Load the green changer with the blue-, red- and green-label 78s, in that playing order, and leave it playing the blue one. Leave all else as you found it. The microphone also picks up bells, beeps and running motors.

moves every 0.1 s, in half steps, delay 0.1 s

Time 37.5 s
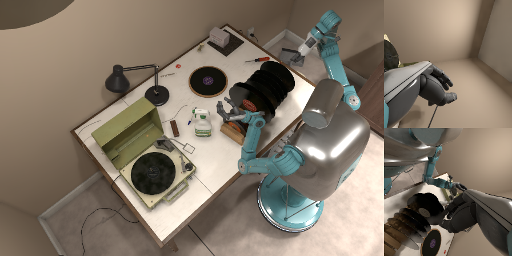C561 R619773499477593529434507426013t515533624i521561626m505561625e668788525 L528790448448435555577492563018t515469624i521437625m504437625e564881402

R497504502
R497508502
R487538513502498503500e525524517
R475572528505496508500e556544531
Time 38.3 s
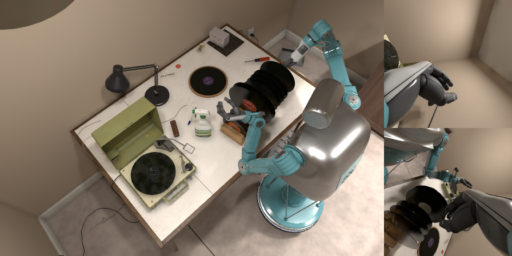C561 R612793506469589532435504424013t515533624i521561626m505561625e681803533 L528790448448435555577492563018t515469624i521437625m504437625e564881402

R468590535506496513500
R470590534506496513500
R473588532505496511500e523574502
R475586528505496511500
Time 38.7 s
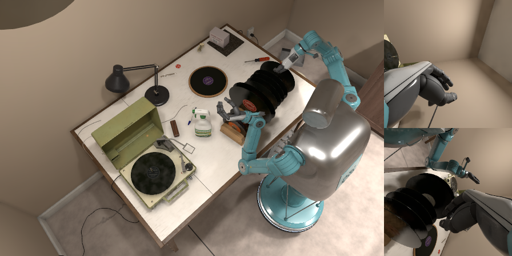C561 R605812514460585535437502422013t515533624i521561626m505561625e687819534 L528790448448435555577492563018t515469624i521437625m504437625e564881402

R483578518506496513500
R494564509507494514500
R499536503
R500512500
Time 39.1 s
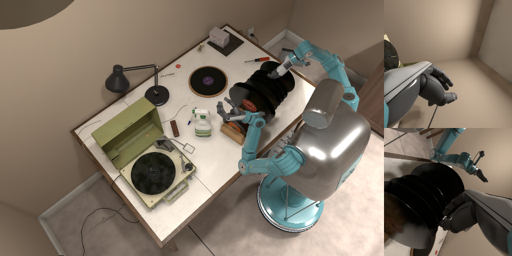C561 R601826517452580536440500420013t515533624i521561626m505561625e692828533 L528790448448435555577492563018t515469624i521437625m504437625e564881402

hold
hold
R496514505
R491526508
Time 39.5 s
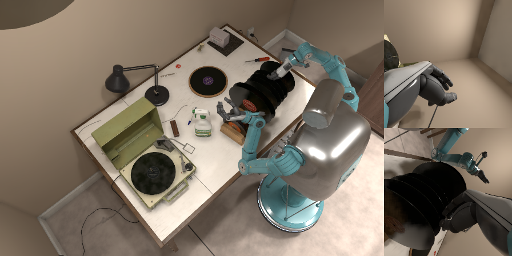C561 R601828517451579537440500420013t515533624i521561626m505561625e693829533 L528790448448435555577492563018t515469624i521437625m504437625e564881402

R494530506
R498528501
R500524500
R500522500
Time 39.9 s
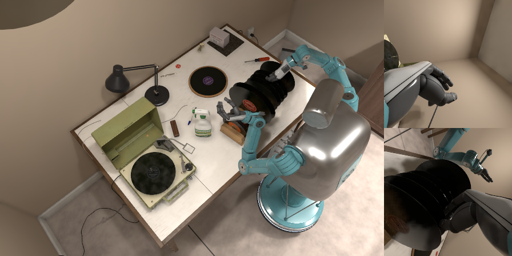C561 R600833519451579536440500420013t515533624i521561626m505561625e694832532 L528790448448435555577492563018t515469624i521437625m504437625e564881402

R500514500
hold
R499502498m499501501
Rt500502500i500496500m499499501
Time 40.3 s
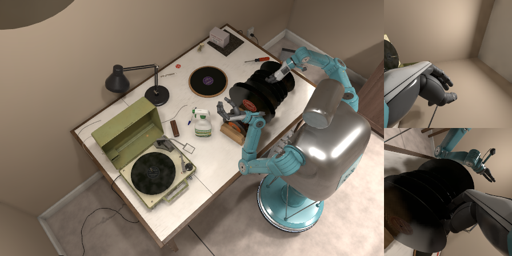C561 R600836519451579536440500420012t515533624i521561626m504559624e695834532 L528790448448435555577492563018t515469624i521437625m504437625e564881402

Rt500505500i500494500m500497501
Rm500496500
Rt500504500i500494500m500495500
Rt500504500i500494500m500495500
Rt500504500m500495500
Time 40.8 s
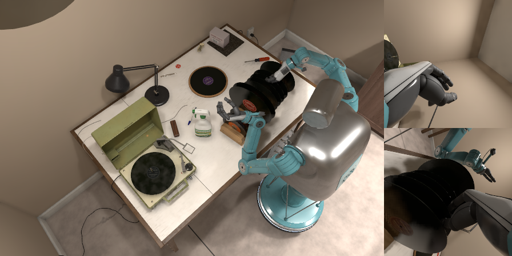C561 R600837518451579536440500420002t516538624i521555626m504555625e695834532 L527790448448435555577492563018t515469624i521437625m504437625e564881402

Rt499500500i500497499m500499500
Rt501512495i499490496m500497498
Rt503525489i498483492m501493496
Rt504533483i498478489m501490494
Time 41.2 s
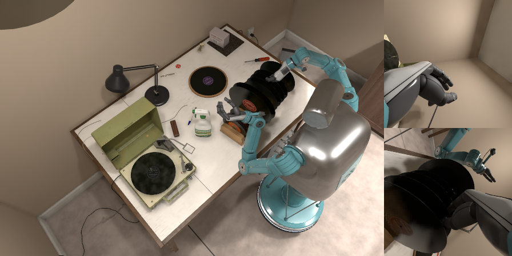C561 R600837518451579537440500420000t516539624i521551626m504552625e695834532 L528790448448435555577492563018t515469624i521437625m504437625e564881402

Rt504531484
Rt503532484
R501498502i496478489m500490495
R503482505499500503500t504531484
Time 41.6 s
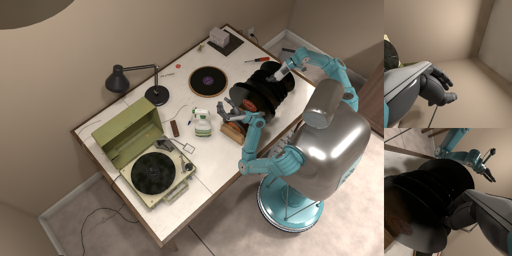C561 R600837518451579536440500420000t516541624i521551626m504552625e695834532 L528790448448435555577492563018t515469624i521437625m504437625e564881402

R505466508496500505500
R507458507495500503500
R507456507495500503500
R508446509496500505500
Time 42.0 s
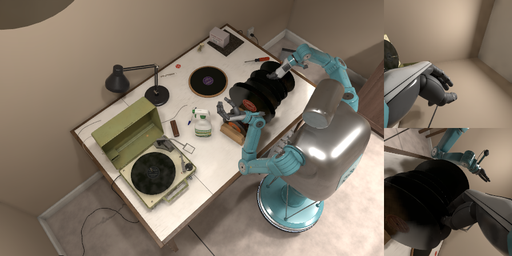C561 R601831520449579535440497420000t516541624i522551626m502552625e695832532 L528790448448435555577492563018t515469624i521437625m504437625e564881402

R509436511496500505500
R509424511495500503500
R507416507495500503500
R502408503
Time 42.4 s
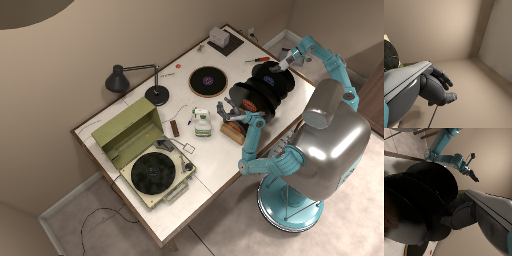C561 R603815522447578531441491420000t516541624i522551626m502552625e692824534 L528790448448435555577492563018t515469624i521437625m504437625e564881402

R500404500
R500402500
R500400500e466426496
R500400500i497477488
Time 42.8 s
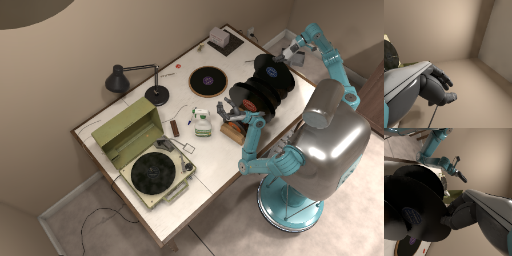C561 R603795522446578531441491420000t516541624i522551626m502552625e683811534 L527790448448435555577492564018t515469624i521437625m504437625e564881402

R500400500
R499400498
R499408498
R500442500
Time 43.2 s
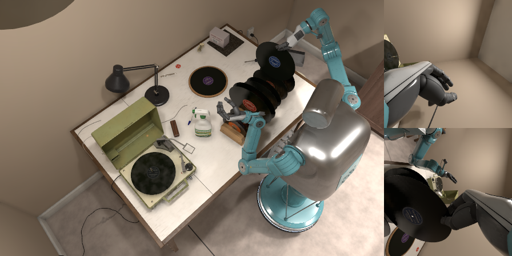C561 R603776522446579531441491420000t515541624i521551626m502551625e677799531 L528790448448435555577492564018t515469624i521437625m504437625e564881402

hold
hold
R500500500
hold
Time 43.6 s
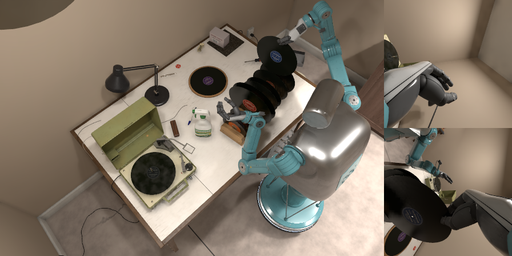C561 R603769522446578531441491420000t515541624i521551626m502551625e675793529 L528790448448435555577492563018t515469624i521437625m504437625e564881402

hold
R523508528502496499500
R543522551502494499500
R536554541500494500500
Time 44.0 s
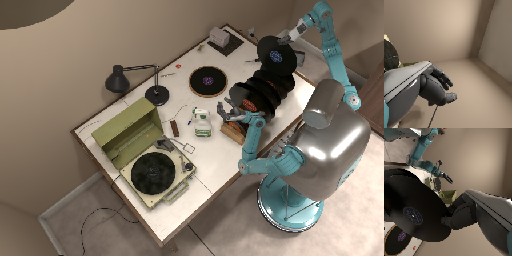C561 R605769524446578531441491419000t515541624i521551626m502551625e676794529 L527790448448435555577492563018t515469624i521437625m504437625e564881402

R514586515500498500500
R500600500e545578518
R499600498e548574512
R503600501
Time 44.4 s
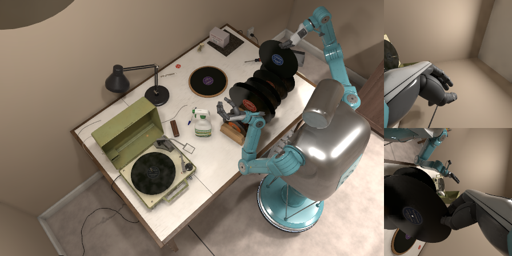C561 R609788529445578530443492418000t515541624i521551626m502551625e687811534 L527790448448435555577492563018t515469624i521437625m504437625e564881402

R502596499
R499584498498500501500
R499570498497500502500
R499558496493498504500
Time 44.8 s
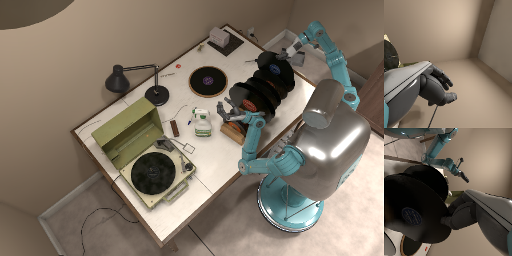C561 R609806529445578530443491418000t515541624i521551626m502551625e694821534 L528790448448435555577492563018t515469624i521437625m504437625e564881402

R499548496493498504500
R498540497495500503500t504531484m503489494
R499534498
R500532500 L500500500
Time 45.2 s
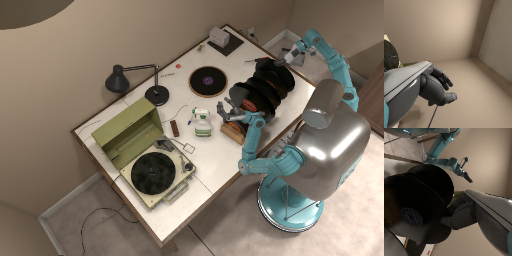C561 R609817528443577526444486419000t515541624i521551626m503552625e699829532 L528790448448435555577492563018t515469624i521437625m504437625e564881402

R500532500m499491495
R499532498503500498500
R498530497508500495500
R499530498507500493500e509498499
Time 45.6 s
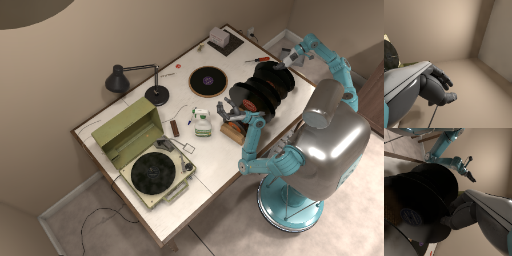C561 R609824528443577527443487419000t515541624i521551626m506552625e702833531 L528790448448435555577492563018t515469624i521437625m504437625e564881402

R502528499506500494500e511500498
R503516501
R500506500
R500500500
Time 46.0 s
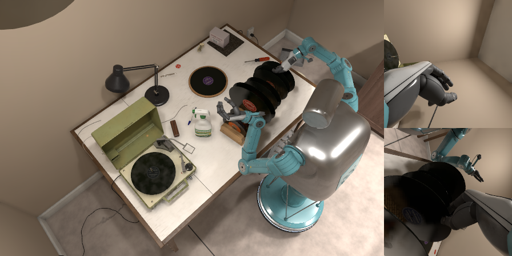C561 R609830528446578530443492418000t515541624i521551626m506552625e703833531 L528790448448435555577492563018t515469624i521437625m504437625e564881402

hold
Rt503524489i499482492m499493496
R500500500502500499500t501508497i500494498m499497499
Rt500499500i500501500m500501500
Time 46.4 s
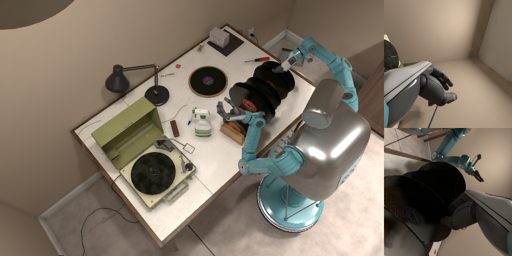C561 R609830528446578530443492418000t515541624i520552626m505552625e703833531 L528790448448435555577492563018t515469624i521437625m504437625e564881402

Rt500499500
Rt500499500i500502500m501502500
Rt500499500i500502500m501502500
Rt500495500i500509501m501506500
